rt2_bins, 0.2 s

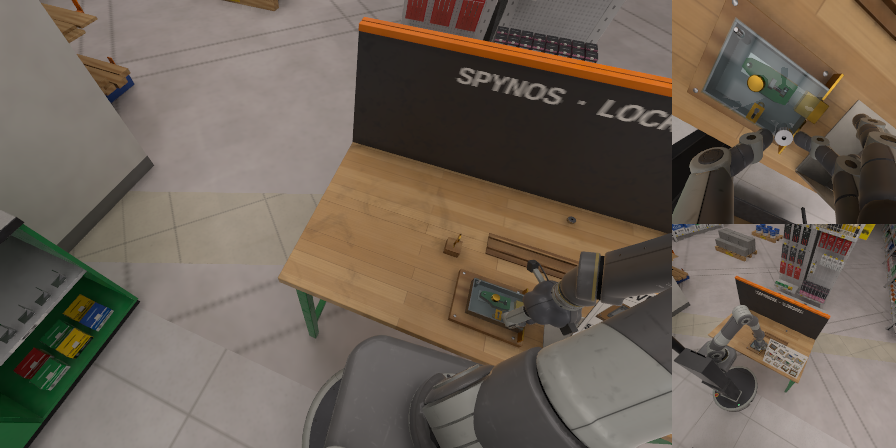R 360 -210 926, 0 0 -100, 44 -90 0, 27, tips 0 -27 176, 30 98 175, 0 24 178, -30 101 174. Base. Head 17 58. Camera 6 177 1735, 51 16 -84, 29 -96 0

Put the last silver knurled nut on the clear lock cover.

0 128 128 128 128 128 128 202 128 128 128 128 140 120 128 128 128 128 137 122 128 128 128 128 128
